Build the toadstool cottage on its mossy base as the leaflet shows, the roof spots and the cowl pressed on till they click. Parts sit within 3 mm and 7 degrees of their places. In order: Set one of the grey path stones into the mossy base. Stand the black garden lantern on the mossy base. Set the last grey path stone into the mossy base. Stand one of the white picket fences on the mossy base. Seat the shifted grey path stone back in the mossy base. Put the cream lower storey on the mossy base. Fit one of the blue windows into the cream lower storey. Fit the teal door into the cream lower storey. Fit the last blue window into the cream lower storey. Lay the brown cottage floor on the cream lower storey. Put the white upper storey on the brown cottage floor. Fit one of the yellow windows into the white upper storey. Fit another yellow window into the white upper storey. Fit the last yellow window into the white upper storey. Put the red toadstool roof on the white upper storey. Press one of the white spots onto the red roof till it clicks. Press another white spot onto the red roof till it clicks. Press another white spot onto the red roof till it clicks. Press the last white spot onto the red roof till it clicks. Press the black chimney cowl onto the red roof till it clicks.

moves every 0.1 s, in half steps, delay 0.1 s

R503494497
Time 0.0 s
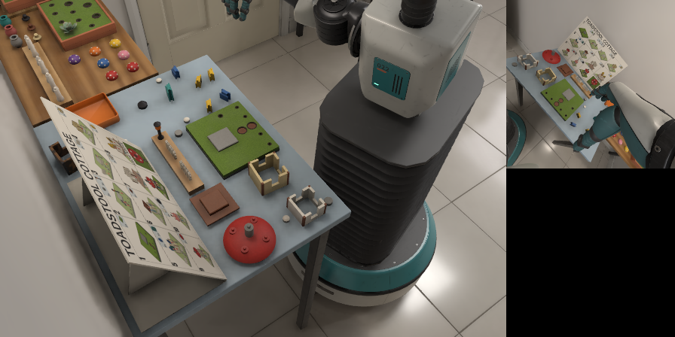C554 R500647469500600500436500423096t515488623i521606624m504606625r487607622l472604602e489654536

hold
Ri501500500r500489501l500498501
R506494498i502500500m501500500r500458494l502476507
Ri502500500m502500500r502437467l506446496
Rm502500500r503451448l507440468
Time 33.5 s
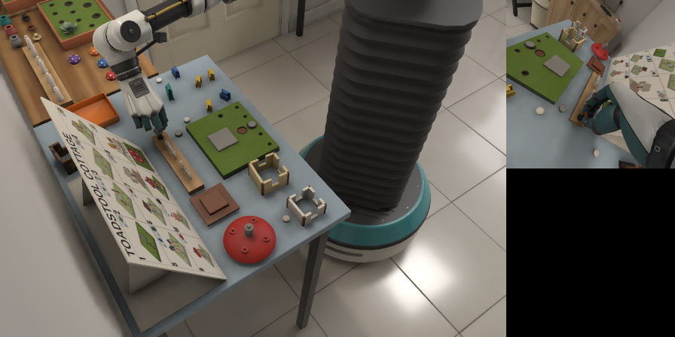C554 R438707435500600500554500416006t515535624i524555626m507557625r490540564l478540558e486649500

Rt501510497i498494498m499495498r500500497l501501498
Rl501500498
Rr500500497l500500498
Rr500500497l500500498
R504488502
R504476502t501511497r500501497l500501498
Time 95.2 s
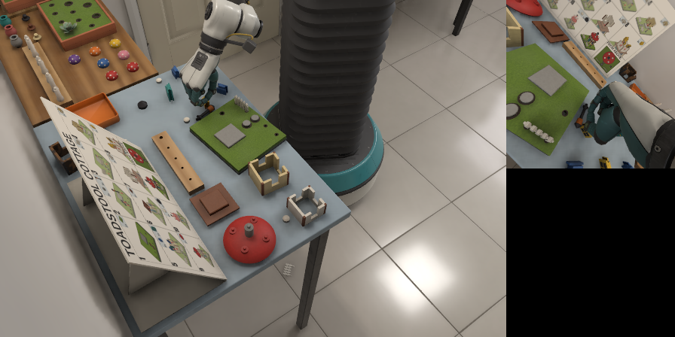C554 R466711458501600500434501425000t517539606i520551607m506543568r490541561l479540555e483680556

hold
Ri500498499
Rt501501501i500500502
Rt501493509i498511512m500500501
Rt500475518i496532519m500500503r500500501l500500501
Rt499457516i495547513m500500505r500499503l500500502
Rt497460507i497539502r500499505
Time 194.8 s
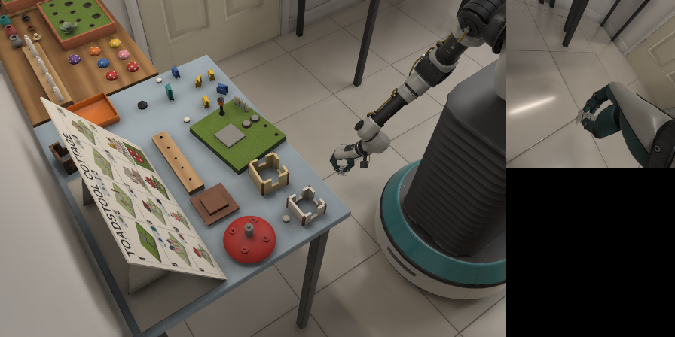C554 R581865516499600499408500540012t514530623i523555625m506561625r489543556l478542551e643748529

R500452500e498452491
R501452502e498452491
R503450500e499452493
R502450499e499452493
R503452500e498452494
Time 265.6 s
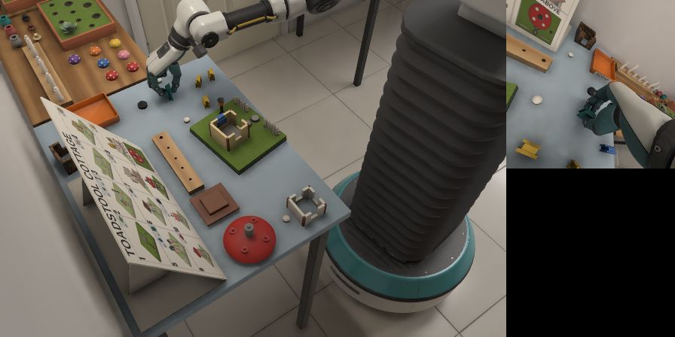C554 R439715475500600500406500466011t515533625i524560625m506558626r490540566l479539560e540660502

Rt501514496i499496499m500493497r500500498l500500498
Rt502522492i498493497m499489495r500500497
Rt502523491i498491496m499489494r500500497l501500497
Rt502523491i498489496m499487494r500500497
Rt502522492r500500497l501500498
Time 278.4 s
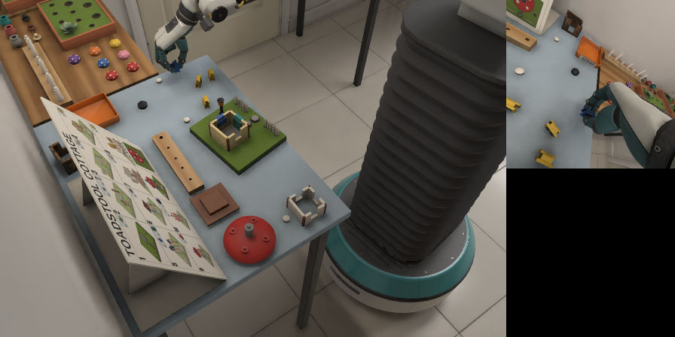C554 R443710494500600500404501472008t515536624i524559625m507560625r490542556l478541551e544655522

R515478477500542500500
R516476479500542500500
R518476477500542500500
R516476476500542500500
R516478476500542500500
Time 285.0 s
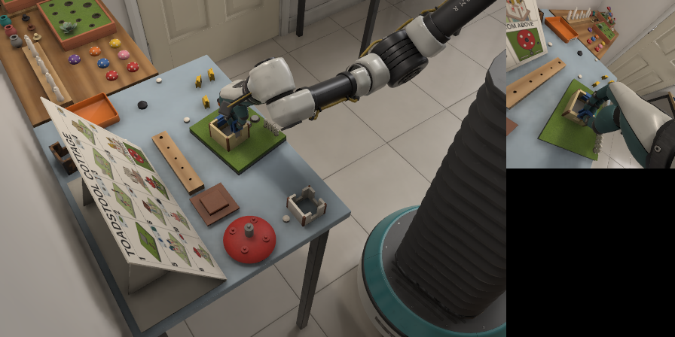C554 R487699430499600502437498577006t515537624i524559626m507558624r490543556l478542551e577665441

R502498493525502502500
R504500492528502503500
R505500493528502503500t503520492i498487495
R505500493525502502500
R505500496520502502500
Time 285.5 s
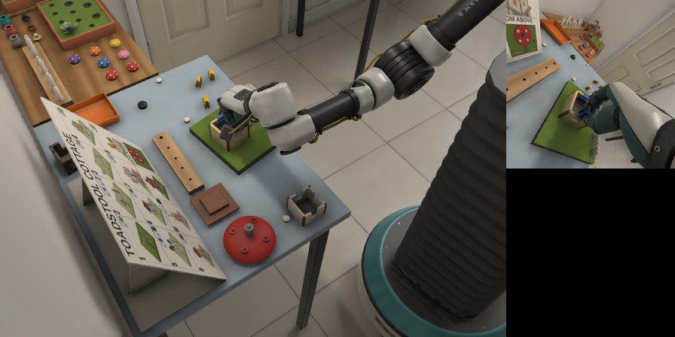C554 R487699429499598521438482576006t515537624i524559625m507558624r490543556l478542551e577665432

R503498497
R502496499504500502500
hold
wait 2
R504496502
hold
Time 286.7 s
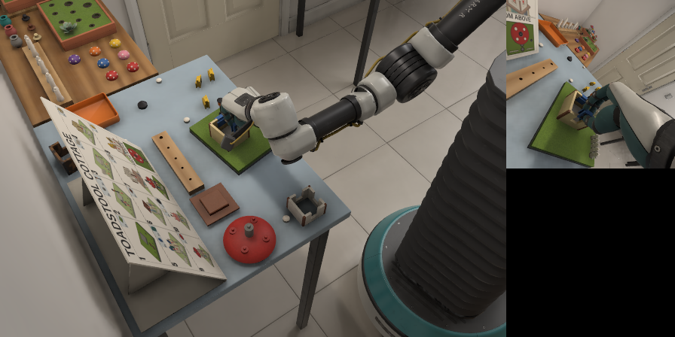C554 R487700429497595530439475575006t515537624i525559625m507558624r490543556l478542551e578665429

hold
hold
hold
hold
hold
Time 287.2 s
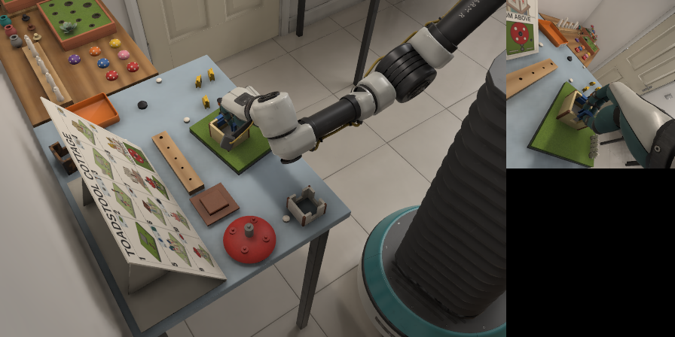C554 R487700429497596529439475575006t515537624i525559625m505558624r490543556l478542551e578665429

R504492499
R504486499501500502500
hold
hold
Rm501492496
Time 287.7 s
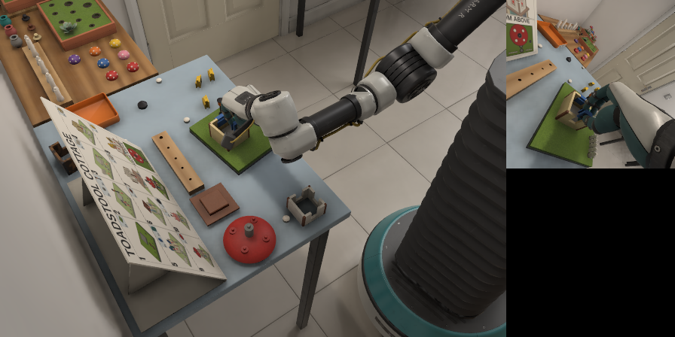C554 R487699429497595530439474575006t515537624i525559625m505557624r490543556l478542551e578665429

hold
hold
R502494499500498500500
R502494496500492500500
R502498496498492501500
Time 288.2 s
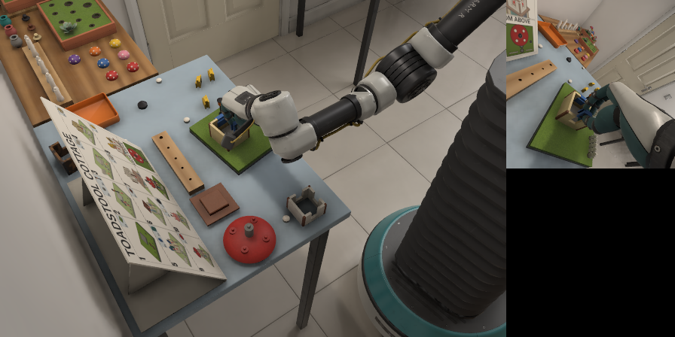C554 R487699429497595530439474575006t516537624i525558625m507557624r490543556l478542551e578665429

R503504497498494501500
R502508499
R503510500
R503510500
R503496500
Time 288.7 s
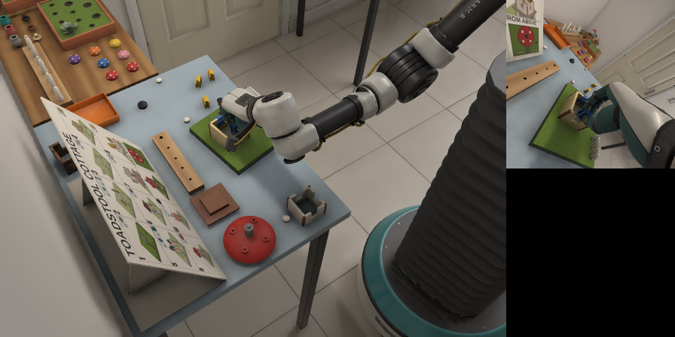C554 R487700428495596529436474572006t516537624i525558625m507558624r490543556l478542551e579666430

hold
hold
hold
hold
hold
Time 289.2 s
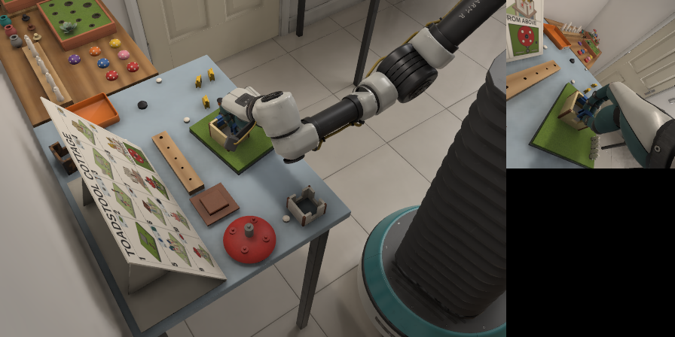C554 R487700428495596529436475572006t516537624i525558625m507558624r490543556l478542551e579666430

hold
R503496497
R501498494t502520492i496487494
hold
hold
R504496502
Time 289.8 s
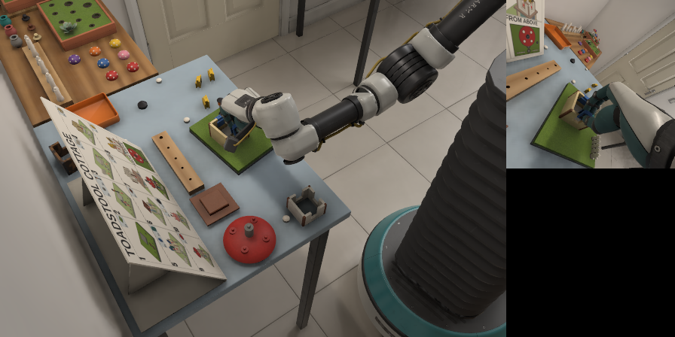C554 R486700428495596529436475572006t515537624i523557624m507558624r490543556l478542551e579665429

R508496504
R509498505
R509498505
R507500505i499489496
R505500503
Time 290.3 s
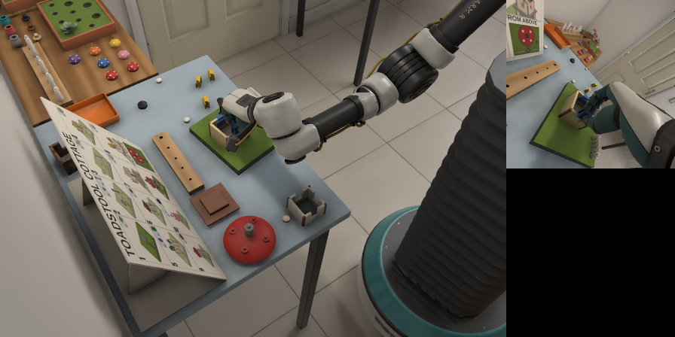C554 R487700428495596529436475572006t516537624i523557624m507558624r490543556l478542551e579666430

R503500500
R500498497
hold
Rt500520492i497490496
hold
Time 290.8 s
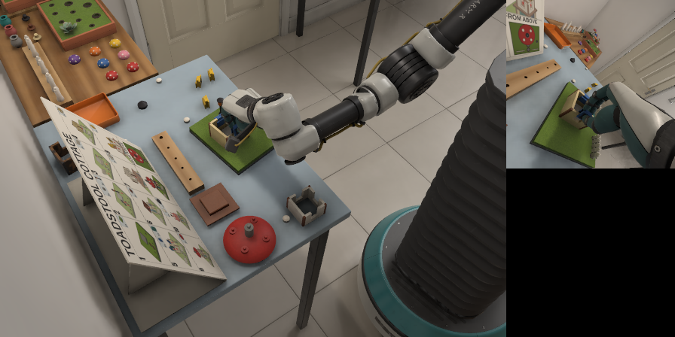C554 R487701428495596529436475572006t516537624i524557624m507558624r490543556l478542551e579666430

hold
R503498500
R503504500
R503508500
R503510500
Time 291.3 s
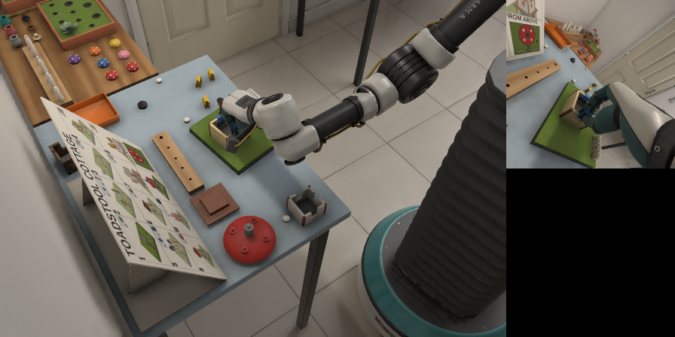C554 R487701428495596529436475572006t515537624i523557624m507558624r490543556l478542551e579666430

R503508500
R503508500
R503510500
R503512500
R503510500
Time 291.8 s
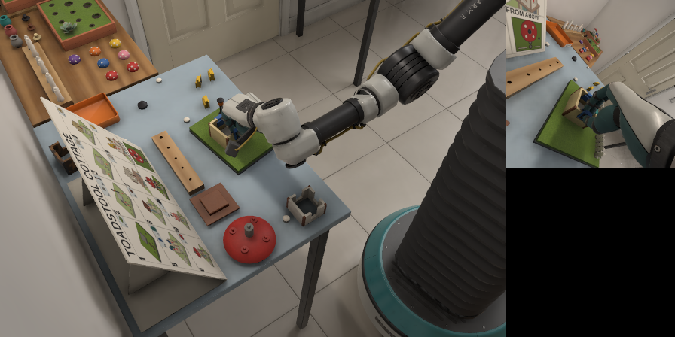C554 R487704428495596529436475572006t515537624i523557624m507558624r490543556l478542551e579666429

R503510500
R503510500
R503496500
hold
hold
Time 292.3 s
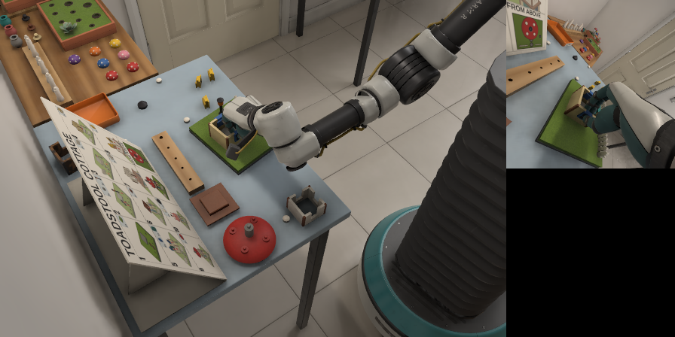C554 R487706428495596529436474572005t515537624i523557624m507558624r490543556l478542551e580666429

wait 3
Rt500519493i499491497
Rt500509497i500496499m499496498
Rt500499500i499500500m500501500
Rt500498500i499502500m500502500
Rt500496500i500504500m501504500
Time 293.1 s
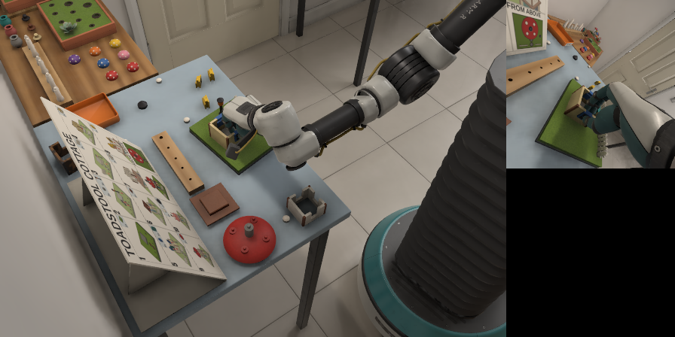C554 R487706428495596529436475572008t515535624i523558625m507559625r490543556l478542551e580666429

Rt500488500i501513500m500512500r500498502l500499502
Rt500476500i501527500m500523501r500499504
Rt500468500i500533501m500531501r500497504l501498505
Rt500469500i500528501m500530500r500499506l500499504
Ri500514500r500500504l500500503
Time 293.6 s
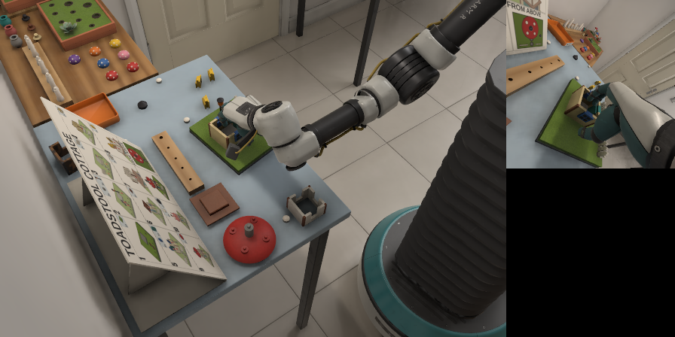C554 R487706428495596529436475572069t515506625i524591626m507589626r490540560l478540555e580666429

Ri500507499m499509499r500500504l500500502
Ri500503499
Rr500500502l501500501
R501490502493502498500l501500501
R503480503482502497500r500500501
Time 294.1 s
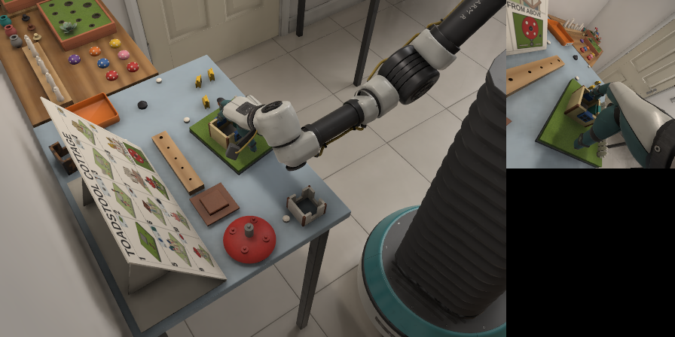C554 R487706428495596529436475572096t515492624i524602625m506602625r490540565l478540558e580666429

R501468504473500496500l500499501
R502464506471500496500
R499462498472494495500
R497466490471484493500
R494478477478474495500
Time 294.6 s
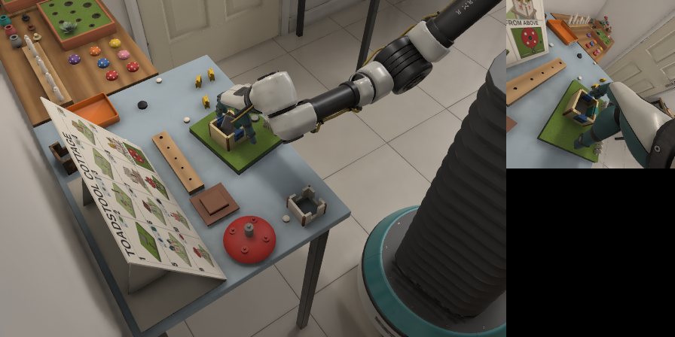C554 R487700428499600508434493575096t515492624i524602625m506602625r490540566l478539559e578666436

R490490466487466497500
R489502462496462498500
R490506459500460500500
R488508461500460500500
R488510461498462501500
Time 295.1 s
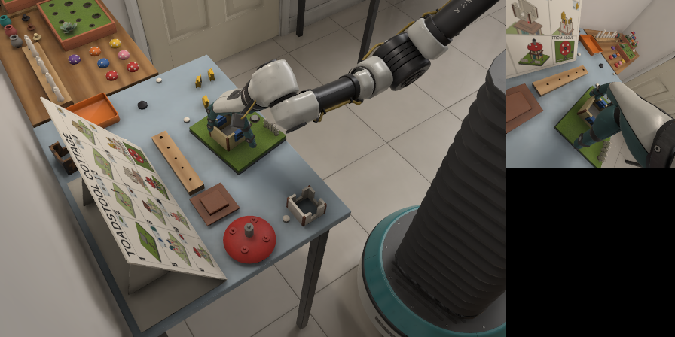C554 R484699419501600500415501552096t515492624i524602625m506602625r490540566l478539559e578666439

R488508461498462501500
R490508459498460501500
R490508459498460501500
R488508461498460501500
R488508461498462501500
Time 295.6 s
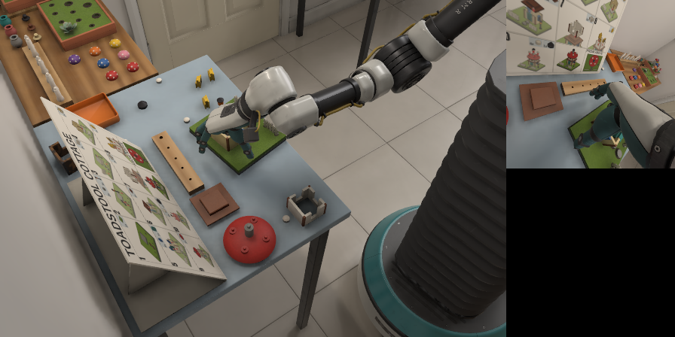C554 R481702411501600500403501525096t515492624i524602625m506602625r490540566l478539559e578666437

R489506462500462500500
R489508462500462500500
R489506462500460503500
R488508461498460501500
R488508461498460501500
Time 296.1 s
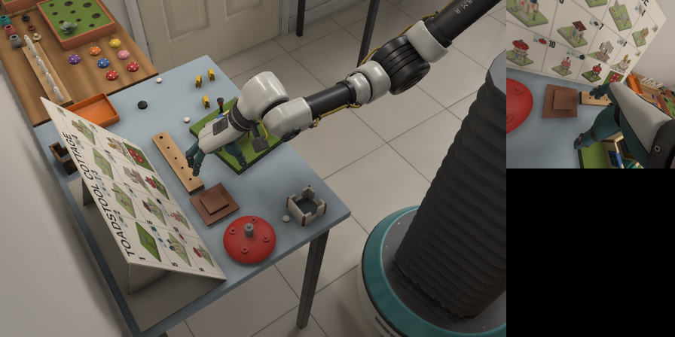C554 R477705400500600500401500489096t515492624i524602625m506602625r490540566l478539559e576664434

R488508461498462501500
R491508461498462501500
R491508461500462500500
R491508464500464500500
R494514471500470500500
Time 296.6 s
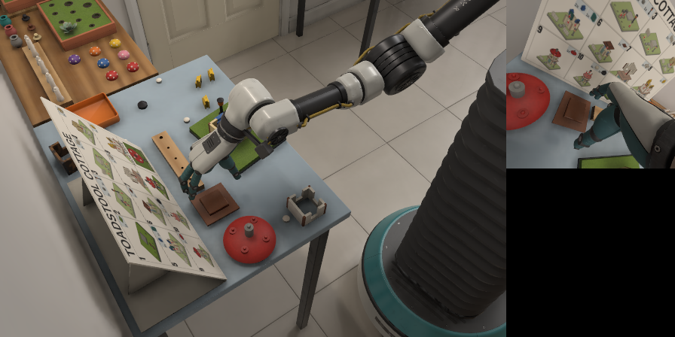C554 R474708391501600500409501458096t515492624i524602625m506602625r490540566l478539559e571659429

R496520480498478501500
R498518488498488501500
hold
hold
hold
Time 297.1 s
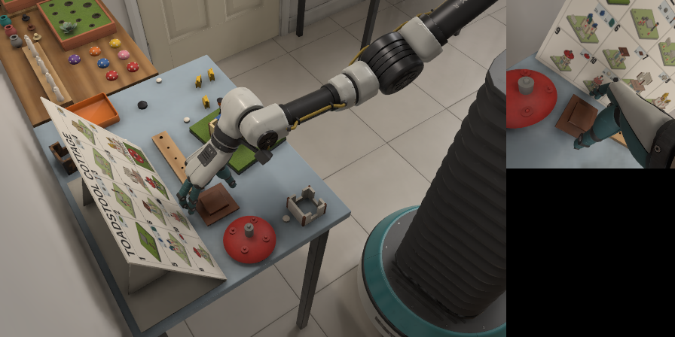C554 R472712387501600500416500446096t515492624i524602625m506602625r490540566l478539559e568654425

hold
R504496499
R507500496501500502500
R511508494
R510520497
R506528501
R503530500
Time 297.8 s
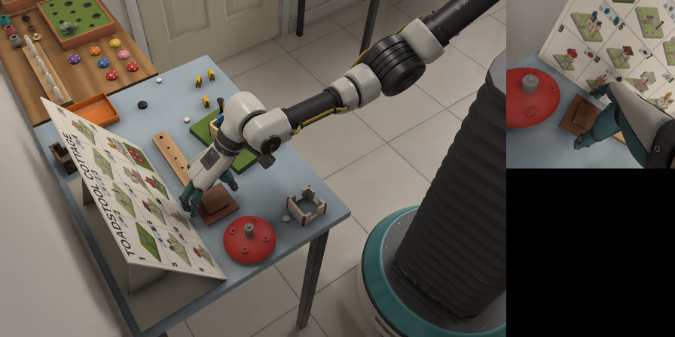C554 R473715387500600500416500447096t515492624i524602625m506602625r490540566l478539559e569655425

R502522499
R504510499
hold
R506500501
Rm500500501
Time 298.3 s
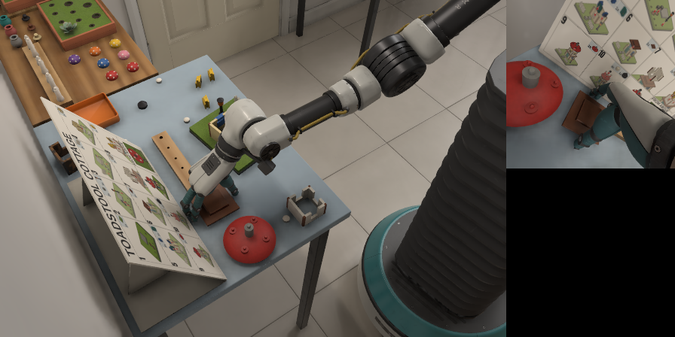C554 R473719387499600500416499447096t515492624i524602625m506603625r490540566l478539559e568654423

hold
Rt500506500i500494500m500494500
Rm500495500
R506500501502500496500t500505500i500495500m500494500
Rt500505500i500495500m500494501
Rt500506500i500495500m500494501
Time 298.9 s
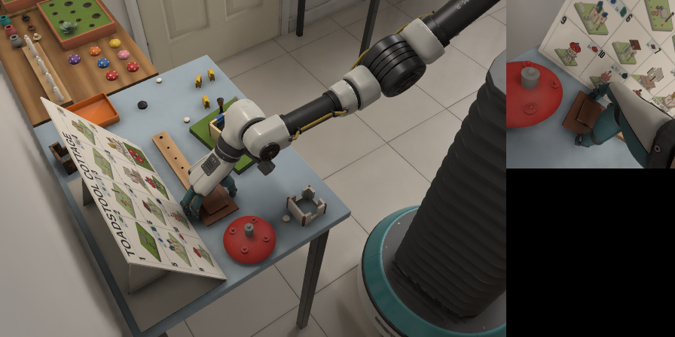C554 R473719386499600500416499446086t515497624i524596625m506600625r490540566l478539559e568654423

R507500502t500501500i500499500m500494501
hold
Rm500494500
R507500502
Rt500504500i500498500m500499500
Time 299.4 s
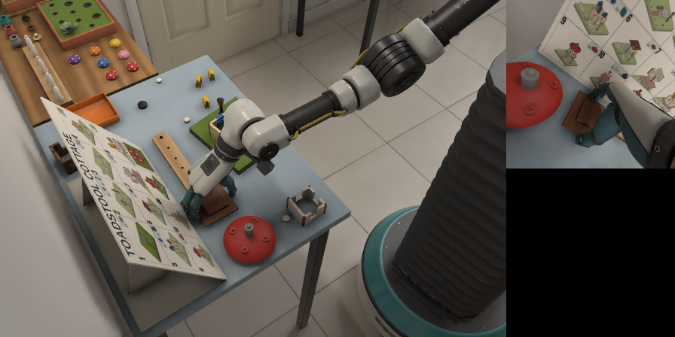C554 R473719386500600500416500446082t515498624i524595625m506596625r490540566l478539559e568653423

Rt500510501i500495501m500498501r500500499l501500499
Rt500514501i499493501m500495501r500500497l501500497
Rt501515501i499492501m500494501
Ri499490501m500493500r500500497l501500497
Rr500500497
R503496500500500500500r500500497l500501498
